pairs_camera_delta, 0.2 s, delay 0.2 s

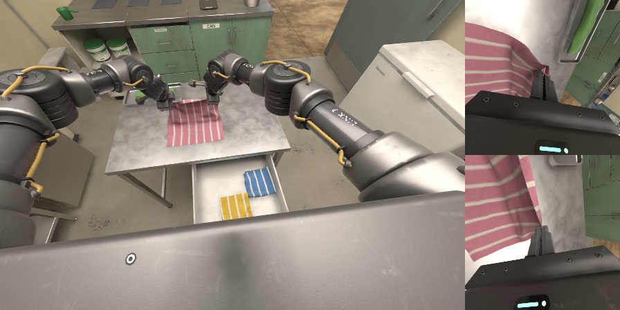R -113 -276 793, -27 -2 96, -12 -99 -5, 2. L -298 -249 781, -8 -4 100, -13 -99 -5, 2. Base. Head -7 60. Camera 1535, 0 -50 -87

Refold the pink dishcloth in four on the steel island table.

R: position x=-1 y=+0 z=+18 rotation rx=+1.4 ry=-0.7 rz=+0.4 grip=-2 | L: position x=-1 y=+1 z=+16 rotation rx=+1.4 ry=-0.4 rz=+0.2 grip=-2 | base forward=+0 left=+0 turn_left=+0.0
